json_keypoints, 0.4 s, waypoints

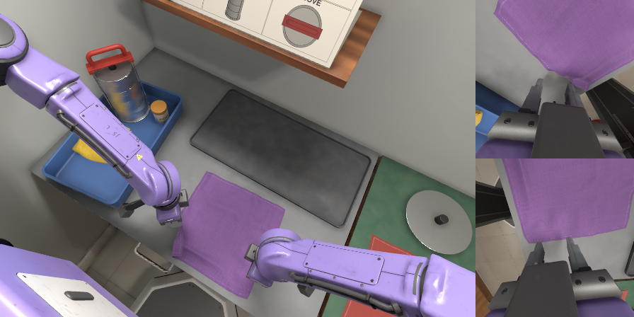R 327 -104 75, -2 9 -100, 99 12 -1, 46. L 314 146 71, -1 -1 -100, -70 -71 1, 46. Base. Camera 219 -79 798, 40 22 -89, 55 -84 4
{"right": {"points": [329.0, -114.4, 194.3, 294.0, -107.9, 75.0, 360.0, -99.6, 74.6]}, "left": {"points": [315.3, 146.7, 191.2, 290.4, 122.5, 71.7, 336.9, 169.3, 70.8]}, "base": [0.0, 0.0, 0.000]}

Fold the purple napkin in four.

{"right": {"points": [375.1, -103.1, 192.4, 341.0, -103.9, 72.6, 407.0, -95.9, 72.2]}, "left": {"points": [351.3, 141.3, 190.7, 318.3, 133.7, 70.9, 382.1, 150.3, 70.5]}}
